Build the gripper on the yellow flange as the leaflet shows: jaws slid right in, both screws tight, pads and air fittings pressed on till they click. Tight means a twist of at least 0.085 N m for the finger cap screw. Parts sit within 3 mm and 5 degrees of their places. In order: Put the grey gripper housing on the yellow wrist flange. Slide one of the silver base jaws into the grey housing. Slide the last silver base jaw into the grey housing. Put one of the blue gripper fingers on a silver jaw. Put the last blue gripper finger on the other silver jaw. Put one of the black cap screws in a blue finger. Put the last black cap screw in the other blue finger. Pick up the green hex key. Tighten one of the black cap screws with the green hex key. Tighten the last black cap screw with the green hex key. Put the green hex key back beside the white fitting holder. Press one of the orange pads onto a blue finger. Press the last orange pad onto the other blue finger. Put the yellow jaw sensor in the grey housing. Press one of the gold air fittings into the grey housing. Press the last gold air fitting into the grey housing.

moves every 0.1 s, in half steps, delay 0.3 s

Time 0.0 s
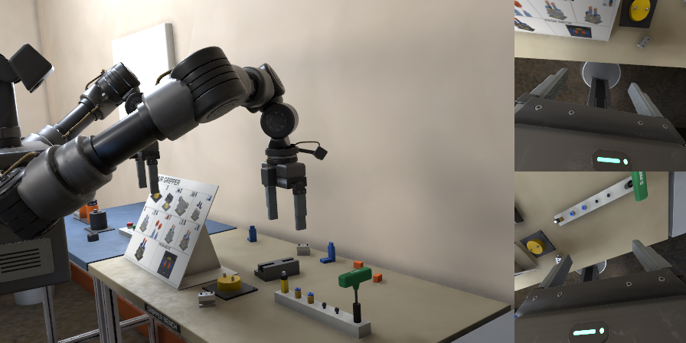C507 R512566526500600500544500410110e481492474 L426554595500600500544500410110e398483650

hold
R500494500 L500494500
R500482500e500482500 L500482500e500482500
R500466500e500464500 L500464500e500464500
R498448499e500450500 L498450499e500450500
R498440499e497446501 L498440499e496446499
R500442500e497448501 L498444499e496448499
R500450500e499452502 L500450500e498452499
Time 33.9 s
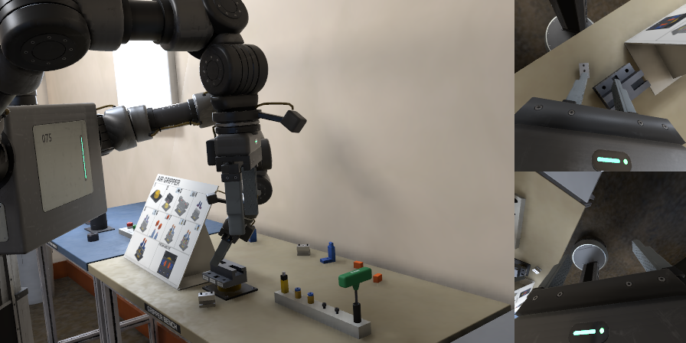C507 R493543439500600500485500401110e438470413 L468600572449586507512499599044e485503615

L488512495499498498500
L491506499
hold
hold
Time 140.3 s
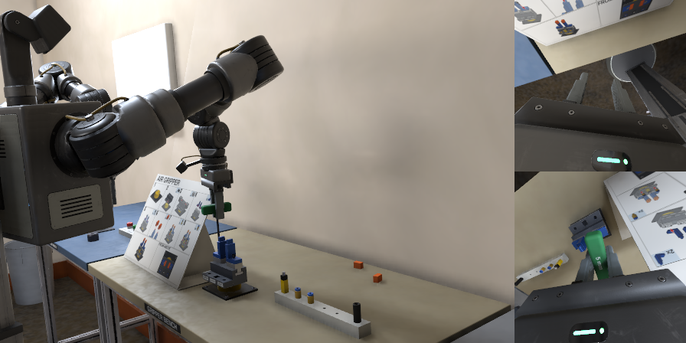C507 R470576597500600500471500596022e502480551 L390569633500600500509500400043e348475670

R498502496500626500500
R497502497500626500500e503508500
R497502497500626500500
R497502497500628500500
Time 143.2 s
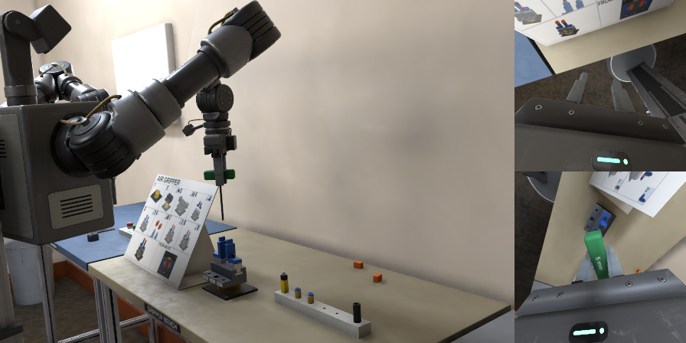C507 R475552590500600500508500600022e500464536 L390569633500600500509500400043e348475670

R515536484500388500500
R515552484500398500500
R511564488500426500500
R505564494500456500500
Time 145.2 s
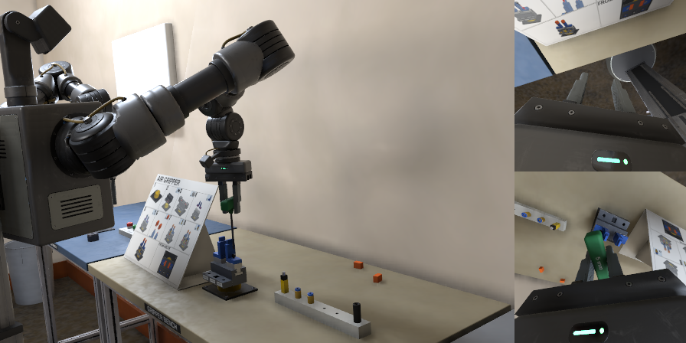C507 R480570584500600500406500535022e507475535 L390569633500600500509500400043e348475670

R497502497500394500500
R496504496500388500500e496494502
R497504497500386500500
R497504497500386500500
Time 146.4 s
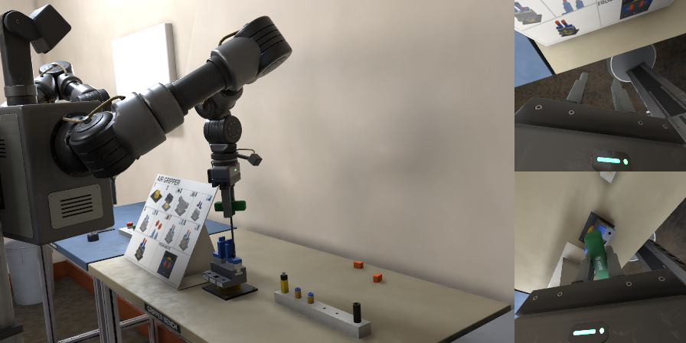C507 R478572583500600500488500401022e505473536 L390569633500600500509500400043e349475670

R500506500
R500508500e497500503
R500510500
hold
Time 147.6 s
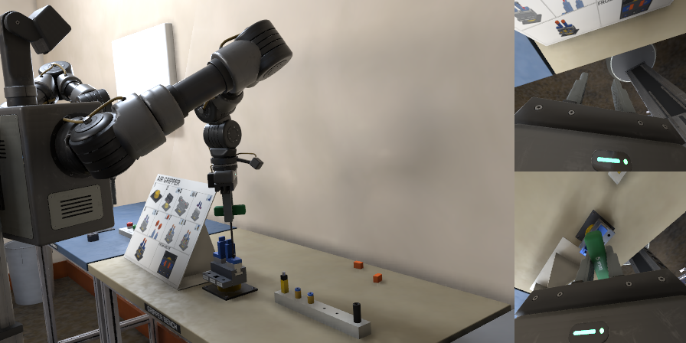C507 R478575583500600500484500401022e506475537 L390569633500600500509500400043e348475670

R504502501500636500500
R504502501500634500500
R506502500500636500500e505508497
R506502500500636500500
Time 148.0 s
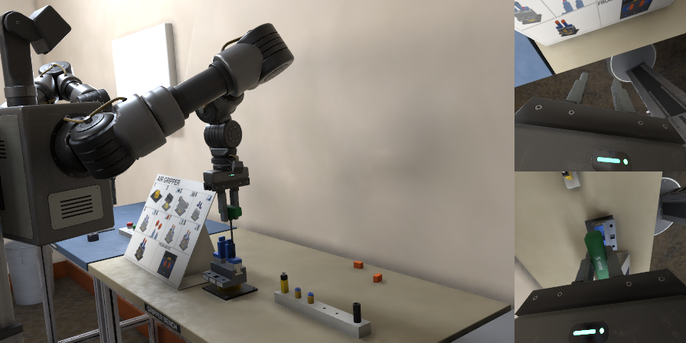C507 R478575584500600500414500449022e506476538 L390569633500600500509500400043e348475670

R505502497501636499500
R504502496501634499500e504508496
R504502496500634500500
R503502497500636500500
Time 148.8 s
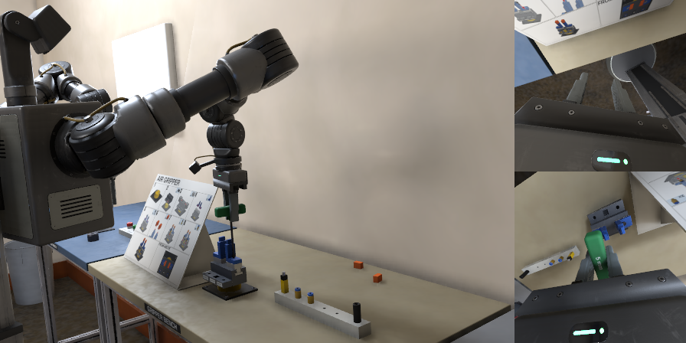C507 R480575584500600500466499594022e509479535 L390569633500600500509500400043e348475670

R498502496500636500500
R497502497500636500500
R497502497500636500500e501506501
R496502499500636500500
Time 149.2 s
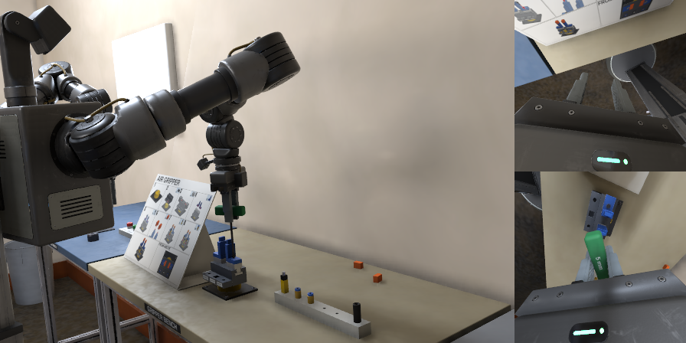C507 R480575583500600501551499586022e510481535 L390569633500600500509500400043e348475670

R496502499500636500500
R497502500500628500500e502508504
R497502500500584500500
R500502500500538500500
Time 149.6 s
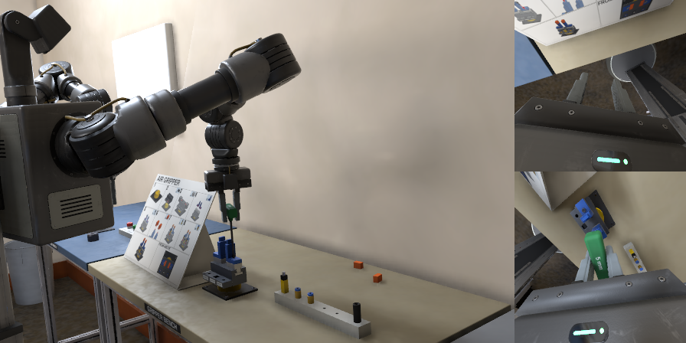C507 R479575582500600500599500514022e510481535 L390569633500600500509500400043e348475670

R500502500500508500500
hold
hold
R501488499500492500500
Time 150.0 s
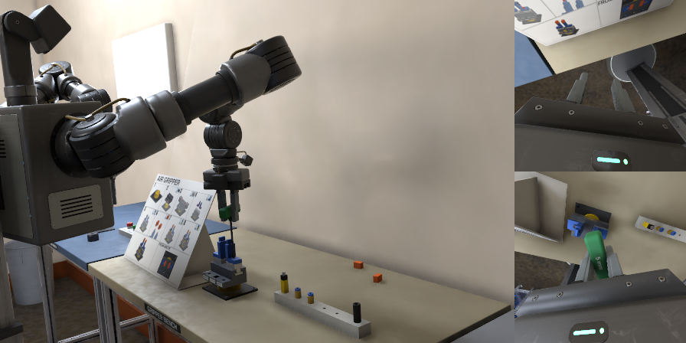C507 R478575582501600500590500456022e510482536 L390569633500600500509500400043e348475670

R501478499500476500500
R503476500500438500500e494478492
R501488499500398500500e493482496
R503496500499374499500
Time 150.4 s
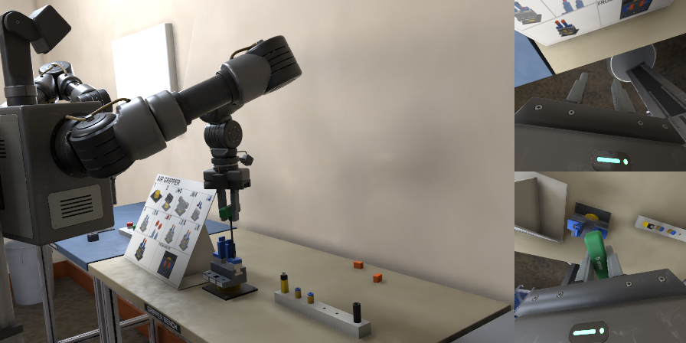C507 R479574582500600500590500457022e510482535 L390569633500600500509500400043e348475670

R504500501499368499500
R506500502500368500500
R503500503500368500500e499494499
R503500503500366500500
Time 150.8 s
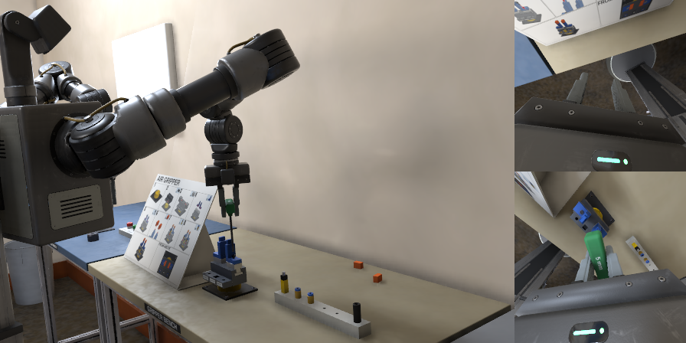C507 R479572582500600500598500520022e509479534 L390569633500600500509500400043e348475670

R502498504500366500500
R500500503500366500500e496492502
R499500504500368500500
R500500503501368499500
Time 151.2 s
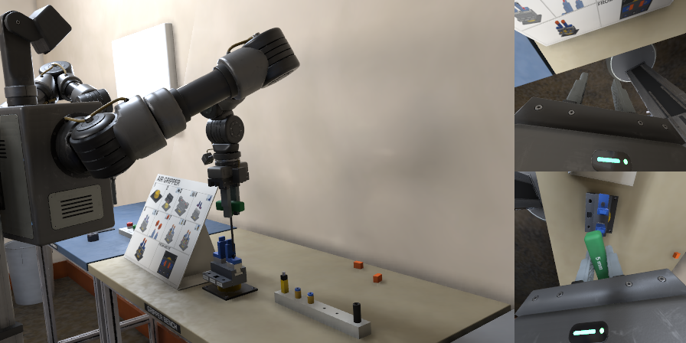C507 R480572583500600500548500588022e509478534 L390569633500600500509500400043e348475670

R499498504500366500500e495490503
R497498503500366500500
R496498504500368500500
R495500503500368500500e495490503
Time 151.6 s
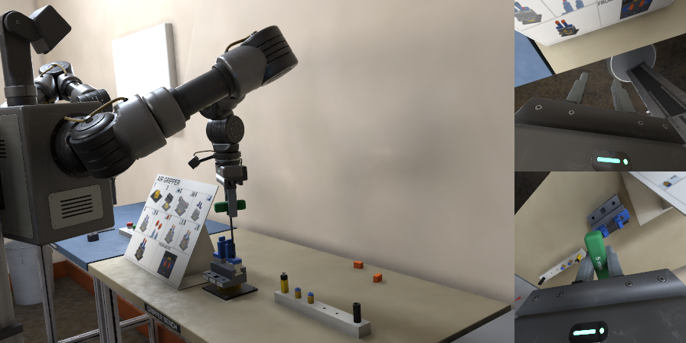C507 R480572584500600500464500593022e508477535 L390569633500600500509500400043e348475670

R496500502500368500500
R497500500500366500500
R496500499500366500500e496492502
R496500499500366500500
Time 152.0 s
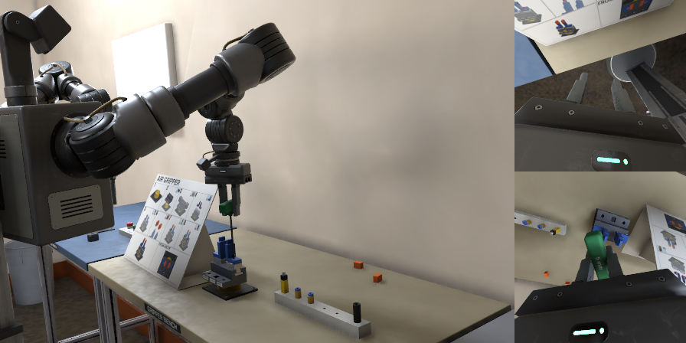C507 R479572584500600500406500533022e507476536 L390569633500600500509500400043e348475670

R496498499500368500500
R497498497500368500500e496490499
R497498497500366500500
R498500496500368500500
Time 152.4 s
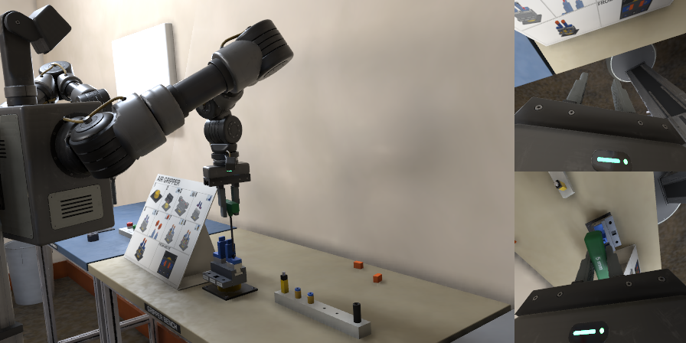C507 R479572584500600500414500449022e506474536 L390569633500600500509500400043e348475670

R497502495500374500500e496494499
R498504496500408500500
R500508497500446500500
R500514500
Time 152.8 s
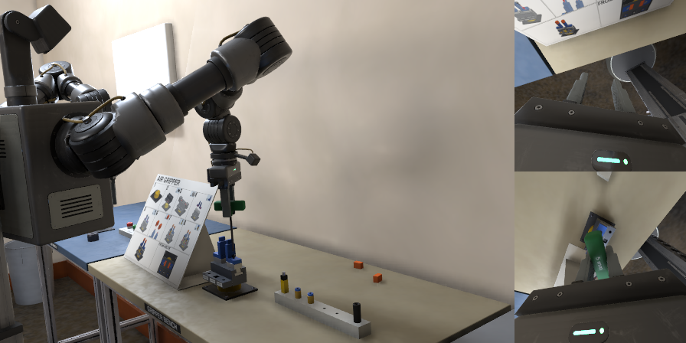C507 R478572584500600500483500401022e505473536 L390569633500600500509500400043e348475670

R500518500500492500500
R500514500
hold
hold
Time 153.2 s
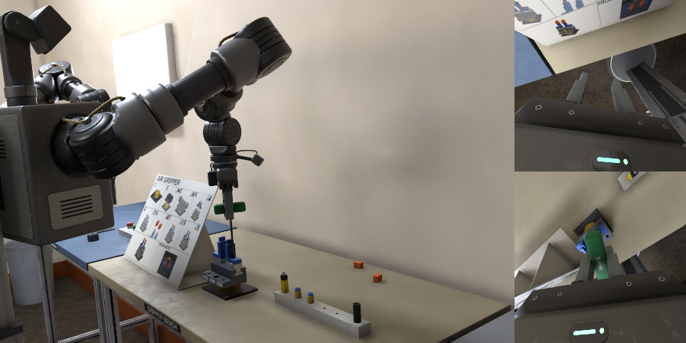C507 R478574583500600500517500401022e505473536 L390569633500600500509500400043e348475670

R500500500500546500500
R500502503500592500500e501504501
R502502504500624500500
R502502504500626500500
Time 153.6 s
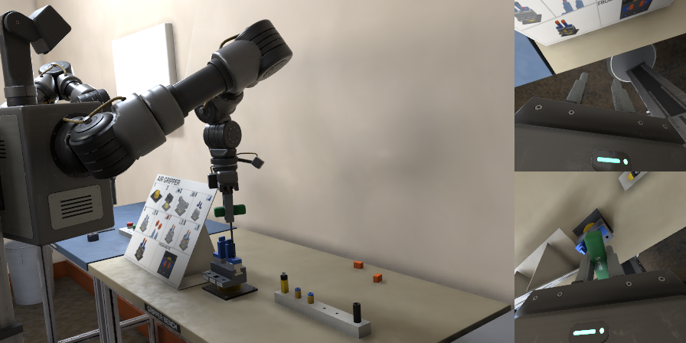C507 R478575583500600500517500401022e506474537 L390569633500600500509500400043e348475670

R503502503500626500500e504508501
R503502503500626500500
R503502503500626500500
R504502501500626500500e504508498
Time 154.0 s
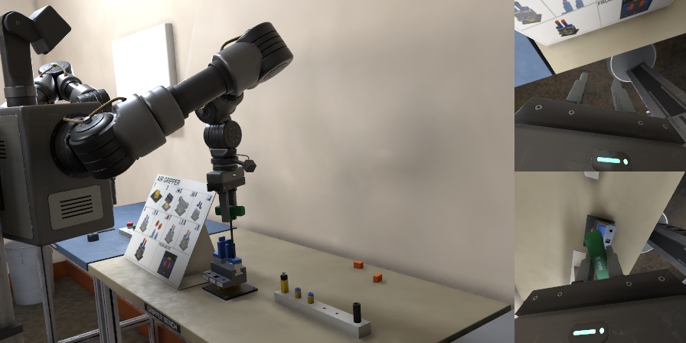C507 R478575584500600500444500417022e506475538 L390569633500600500509500400043e348475670

R504502501500626500500
R506502500501626499500
R504502498501624499500e505508497
R504502498501626499500
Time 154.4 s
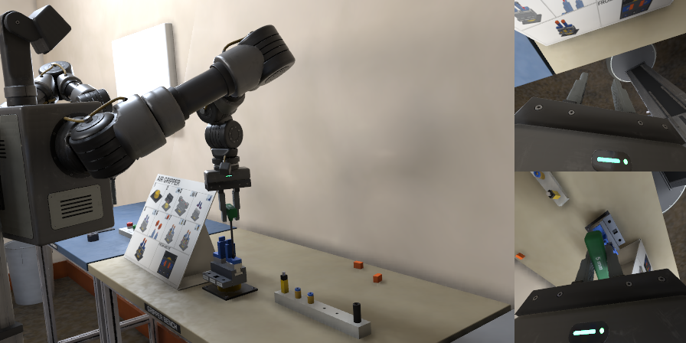C507 R479575584500600500401500485022e507477537 L390569633500600500509500400043e348475670

R504502498500626500500
R503502497500626500500e505510497
R503502497500626500500
R501502496500626500500e503504497
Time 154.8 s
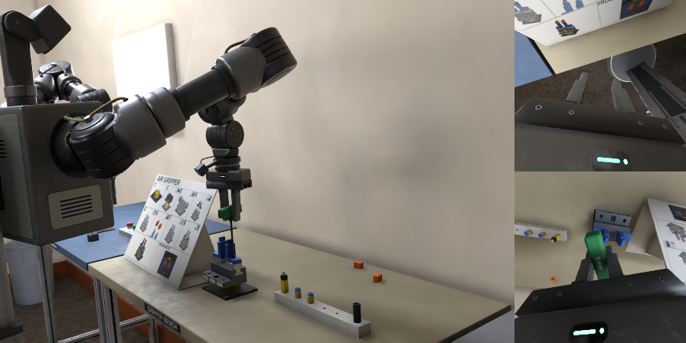C507 R480575584500600500422500563022e508478537 L390569633500600500509500400043e348475670

R501502496500626500500
R500502497500626500500
R498502496500626500500e503504497
R498502496500626500500
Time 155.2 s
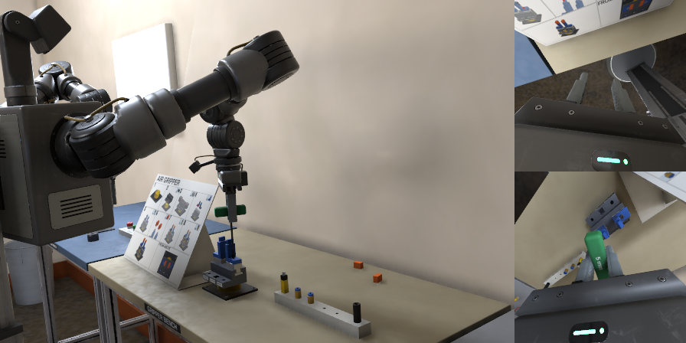C507 R480575583500600500493500600022e509480536 L390569633500600500509500400043e348475670

R497502497500626500500
R497502497500626500500
R497502497500628500500e501506501
R496502499500626500500
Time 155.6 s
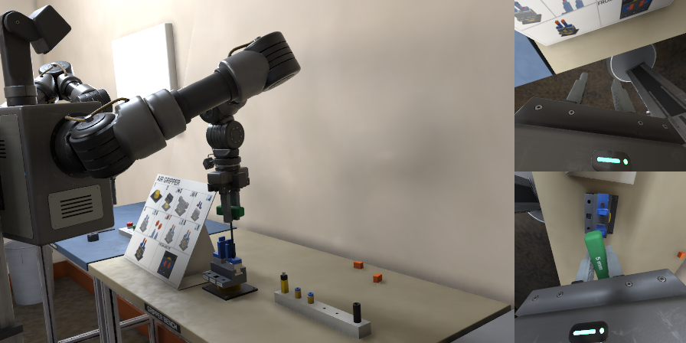C507 R480575583500600500568500573022e509480535 L390569633500600500509500400043e348475670

R497502500500626500500
R496502502500620500500e502506504
R497502500500580500500
R500502500500538500500
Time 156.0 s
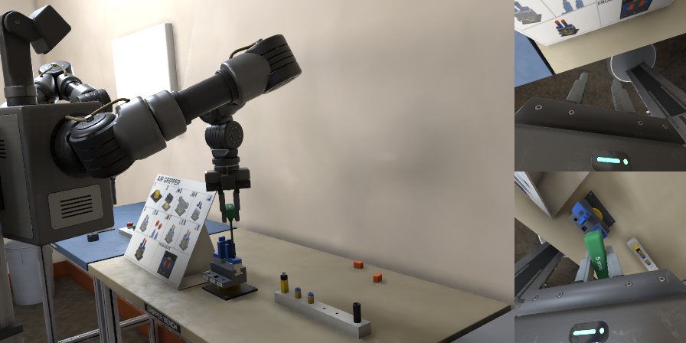C507 R479575582500600500600500500022e510482535 L390569633500600500509500400043e348475670

R500502500
hold
hold
R500488500500490500500
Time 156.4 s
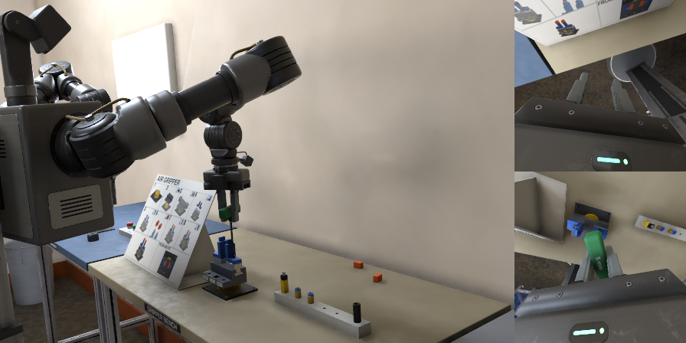C507 R478575582500600500589500455022e510482536 L390569633500600500509500400043e348475670

R501478499500476500500
R503476500500438500500
R501488499500400500500e497486495
R503496500500374500500e496490499
R504500501500368500500
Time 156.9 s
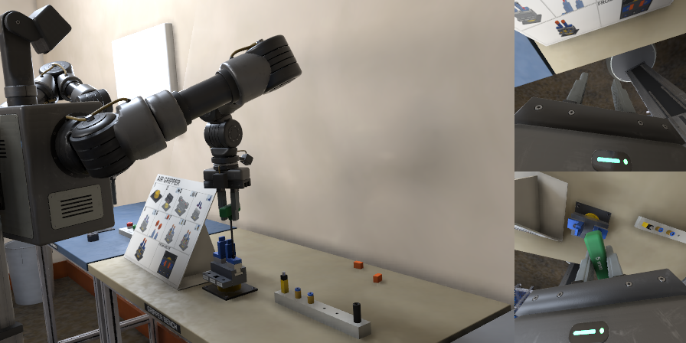C507 R479573582500600500592500460022e510481535 L390569633500600500509500400043e348475670

R506500502500366500500
R504500501500368500500e497494500
R503500503501368499500
R502500504501368499500e493490505
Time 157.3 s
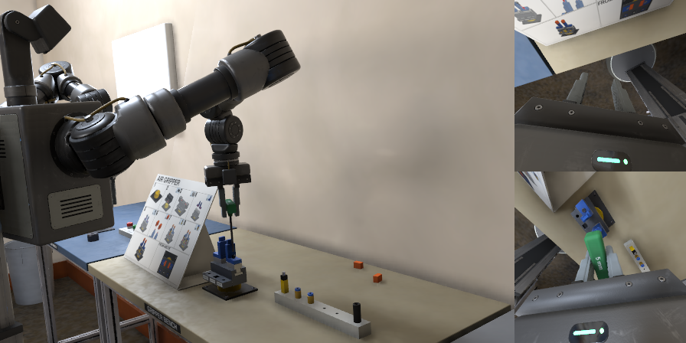C507 R479572582500600500595500531022e509480534 L390569633500600500509500400043e348475670

R500498506501368499500
R500498506500368500500
R500500503500366500500e493492505
R499500501500368500500
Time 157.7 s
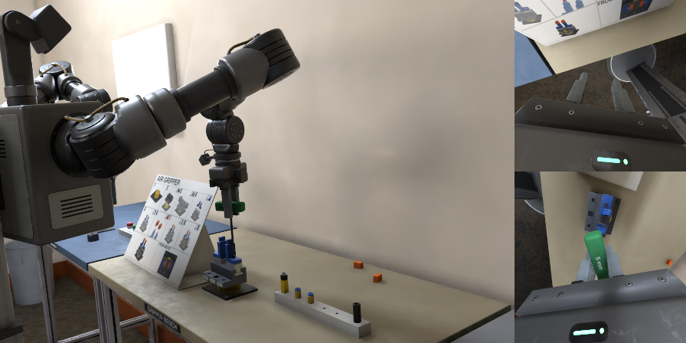C507 R480572583500600500538500592022e509479534 L390569633500600500509500400043e348475670

R497500503500366500500
R495498503500366500500e492490506
R495500503500366500500
R496498502501368499500
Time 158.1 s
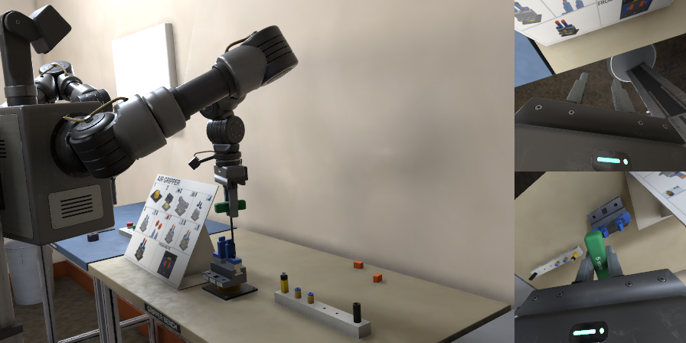C507 R480572584500600500454500589022e508477535 L390569633500600500509500400043e348475670

R497500500500366500500e495492503
R496498499500368500500
R496500499500368500500
R496500499500368500500e496492502
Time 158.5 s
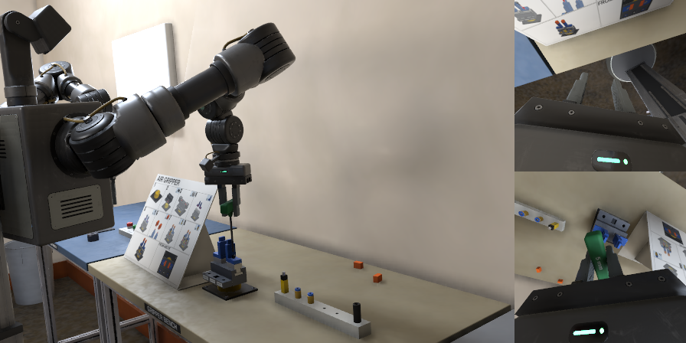C507 R479572584500600500403500522022e507476536 L390569633500600500509500400043e348475670

R497500497500368500500
R497498497500366500500
R497498495500368500500e496490499
R498500496500372500500
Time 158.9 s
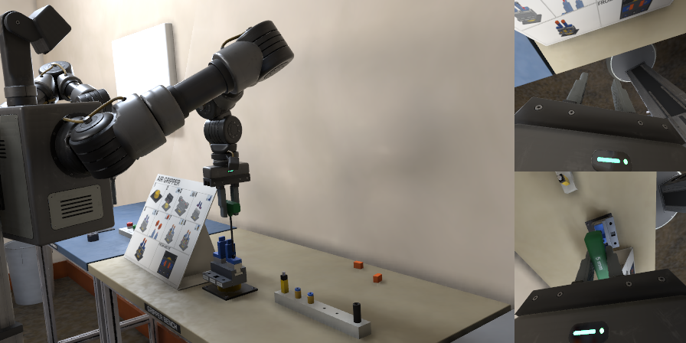C507 R478572584500600500420500440022e506474536 L390569633500600500509500400043e348475670

R498504496500408500500
R500510497500446500500
R501514499
R500518500
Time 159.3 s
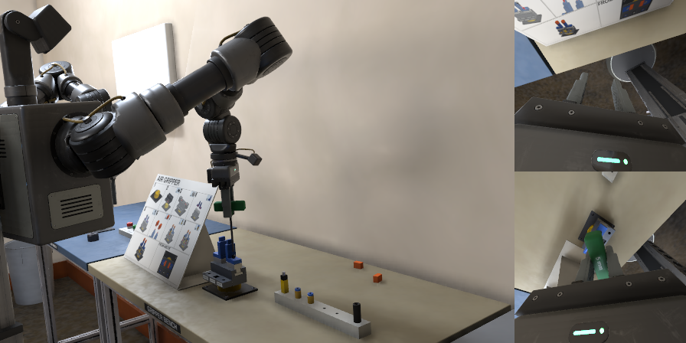C507 R478572583500600500493500400022e505473536 L390569633500600500509500400043e349475670

R500512500500498500500
hold
R500500500
hold
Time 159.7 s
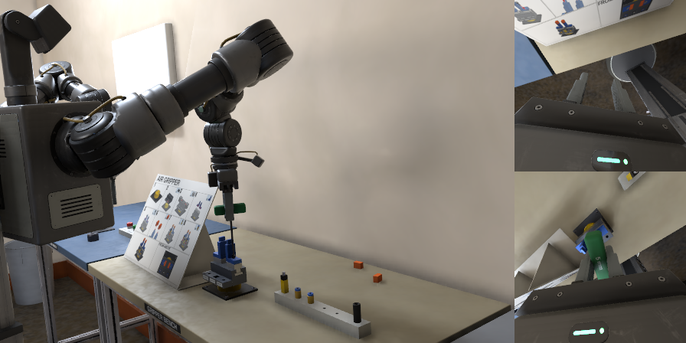C507 R478574583500600500517500401022e506474537 L390569633500600500509500400043e349475670

hold
R499502501500546500500e499498501
R500502503500592500500
R502502504500622500500
R502502504501626501500
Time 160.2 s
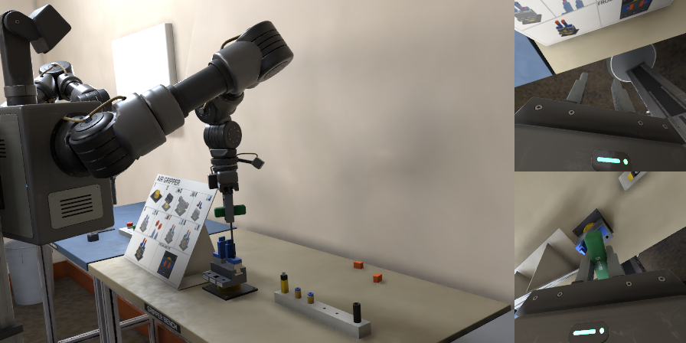C507 R478575583500600500517500402022e506475537 L390569633500600500509500400043e349475670

R502502504501626501500e503506500
R503502503500626500500
R503502503500626500500
R503502503500626500500
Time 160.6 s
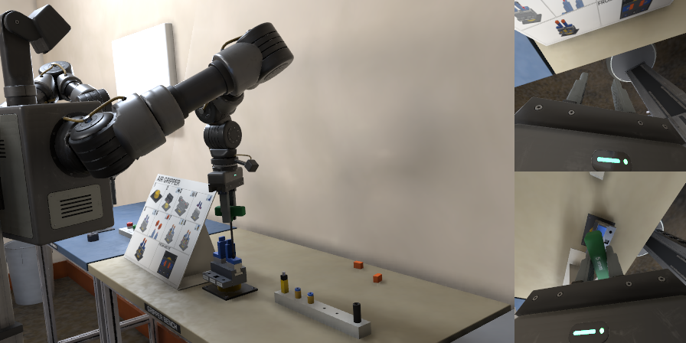C507 R478575584500600500452500412022e506476538 L390569633500600500509500400043e348475670

R504502501500626500500e504508498
R504502501501626501500
R504502498503626500500
R504502498501626499500e504508496
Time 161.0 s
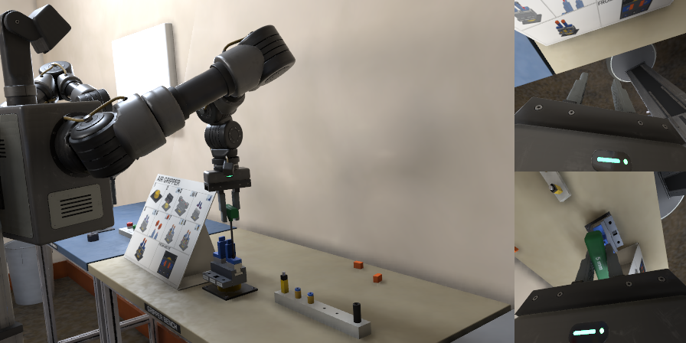C507 R479575584500600500403500476022e507477538 L390569633500600500509500400043e349475670

R504502498500624500500
R504502498500626500500
R503502497500626500500e504508498
R501502496500626500500
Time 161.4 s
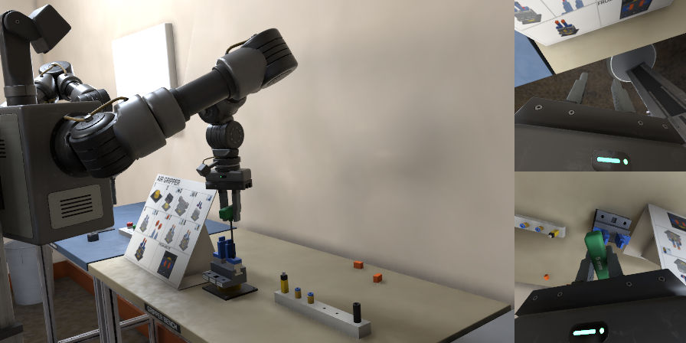C507 R479575584500600500416500554022e508479536 L390569633500600500509500400043e348475670

R501502496500626500500
R500502497500624500500e503506497
R498502496500626500500
R497502497500626500500
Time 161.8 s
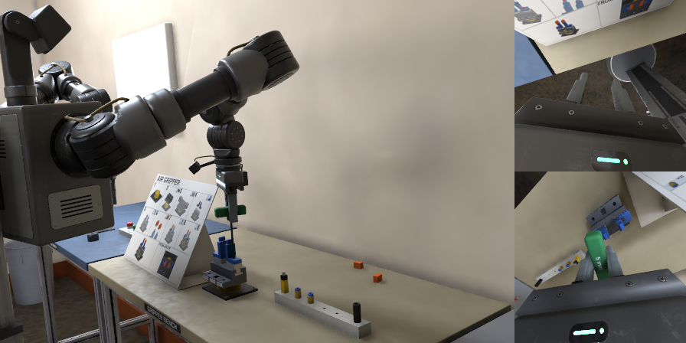C507 R480575583500600500483500599022e509480536 L390569633500600500509500400043e348475670

R497502497500626500500e503506500
R497502497500626500500
R496502499500626500500
R496502499500626500500e503506500
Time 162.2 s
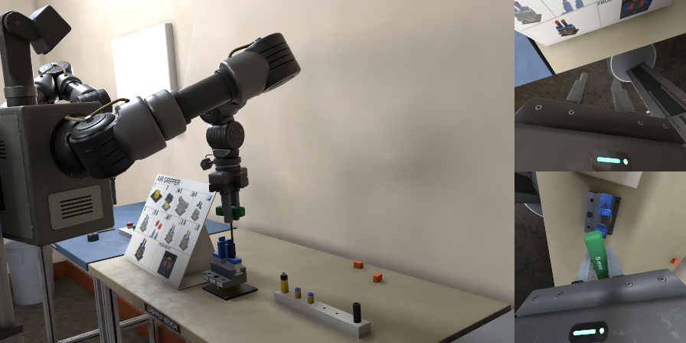C507 R480575583500600500560500580022e510481535 L390569633500600500509500400043e348475670

R497502500501626501500
R497502500501618501500
R497502500500580500500
R499502501500538500500
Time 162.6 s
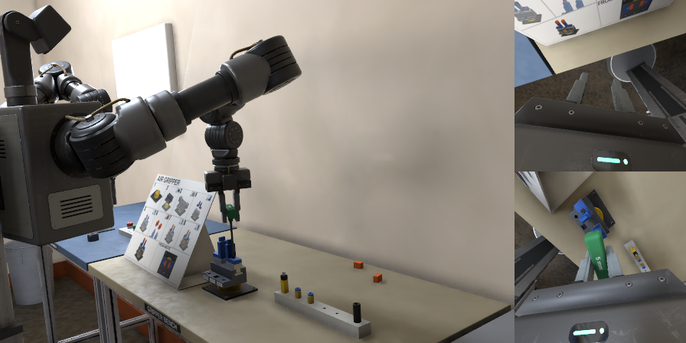C507 R479575582500600500600500510022e510482535 L390569633500600500509500400043e348475670

hold
hold
hold
R500488500500490500500
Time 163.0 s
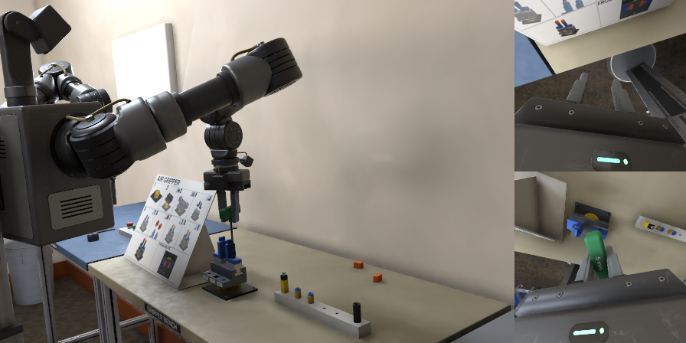C507 R479575582500600500590500455022e510483535 L390569633500600500509500400043e348475670

R500478500500476500500
R501476501501438499500e494476492
R501488499500400500500e496484496
R504496498500374500500e497490497
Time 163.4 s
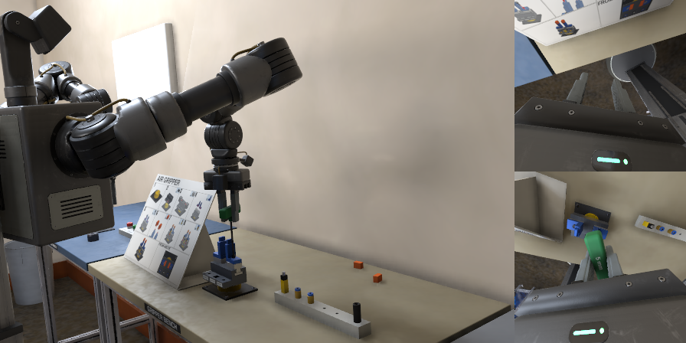C507 R479574582500600500591500458022e510483535 L390569633500600500509500400043e348475670

R506500500500368500500
R506500502500368500500e497494500
R503500503500366500500
R502500504500368500500e495490503
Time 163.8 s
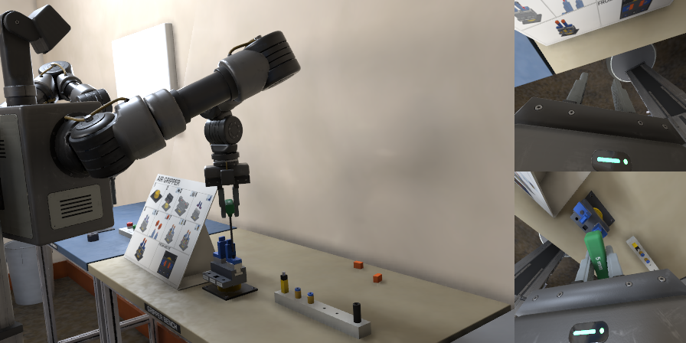C507 R479572582500600500598500520022e510480534 L390569633500600500509500400043e348475670

R502500504501366499500
R502498504501368499500
R500498503501366499500e495492503
R500500503500368500500
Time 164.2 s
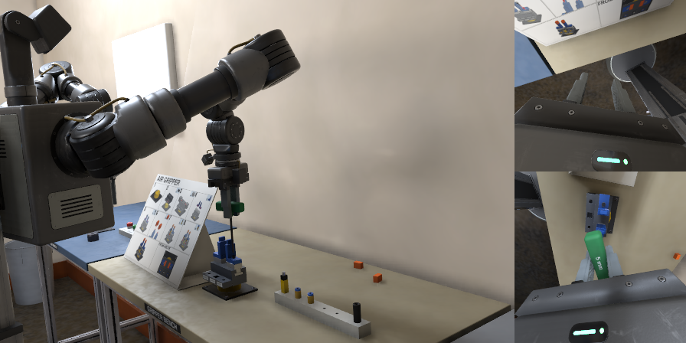C507 R480572583500600500548500588022e509479534 L390569633500600500509500400043e348475670

R499500504500368500500
R496500504500368500500e493492505
R496500504500368500500
R496500502500368500500
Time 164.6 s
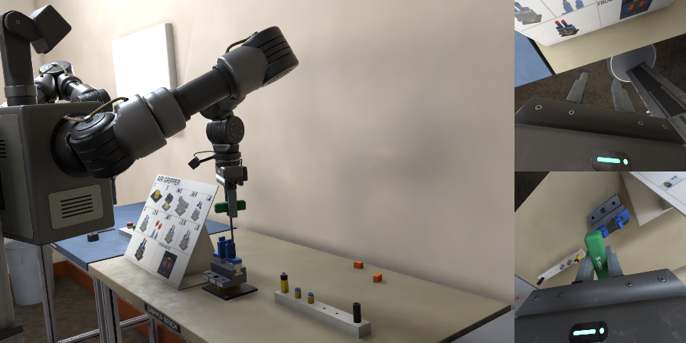C507 R480572584500600500464500593022e508478535 L390569633500600500509500400043e348475670

R496498502500366500500e493490505
R496498499501366499500
R496498499501366499500
R496500499500368500500e495492503
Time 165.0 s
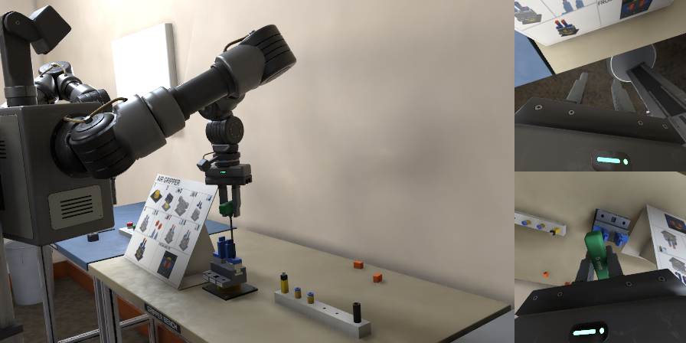C507 R479572584500600500406500533022e507477536 L390569633500600500509500400043e348475670

R496500499500368500500
R497500497500368500500
R497500495500368500500e494492500
R498498496500366500500
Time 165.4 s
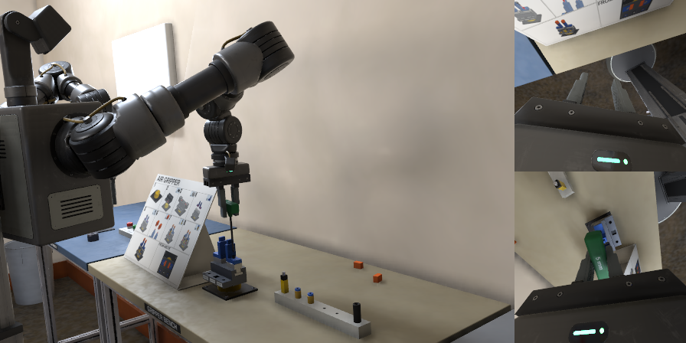C507 R479572584500600500414500449022e506475536 L390569633500600500509500400043e348475670

R498500496500372500500
R498504496500408500500
R500510497499448499500
R500514500499478499500
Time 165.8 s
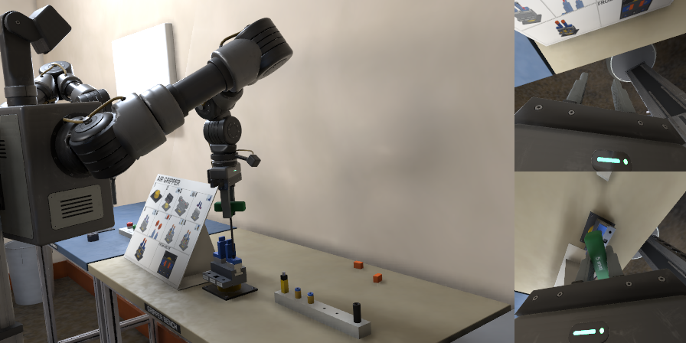C507 R478572584500600501483501401022e506473536 L390569633500600500509500400043e348475670

R500516500
R500512500
hold
hold
